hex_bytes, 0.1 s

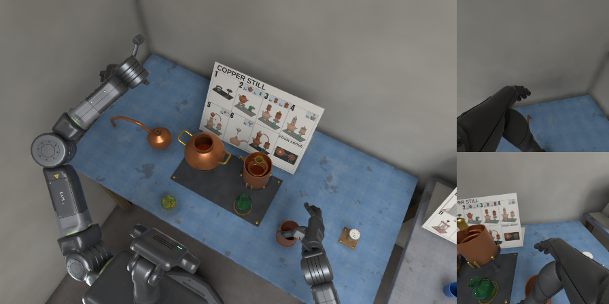R 212 1120 299, -47 75 47, 73 4 68, 96, tips 15 -19 119, 21 111 122, 4 112 122, -13 113 118, -28 110 99. L -333 989 743, 14 92 36, 96 -4 -28, 96, tips 15 20 118, 21 -114 120, 4 -114 121, -13 -115 117, -28 -112 97. Base. Camera 1294, 0 90 43, 100 0 0

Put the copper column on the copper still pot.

72A7CF80977C7EB8770008008008008008008008008008008008008008008008007FF8057FE800800800000800800800800800800800800800800800800800800800800800800
